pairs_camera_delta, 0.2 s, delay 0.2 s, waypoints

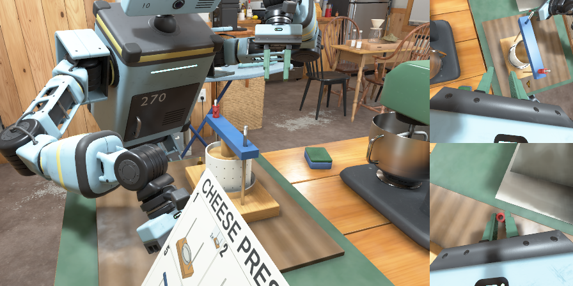R -25 223 567, 49 87 -1, -61 34 -71, 16. L 150 -165 802, -6 99 -9, -99 -5 13, 34. Base. Camera 476, 0 -91 -42

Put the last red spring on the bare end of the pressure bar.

R: position x=-4 y=-41 z=+1 rotation rx=+0.4 ry=+0.2 rz=-0.2 grip=-16 | L: position x=-1 y=+1 z=+0 | base forward=+0 left=+0 turn_left=+0.0
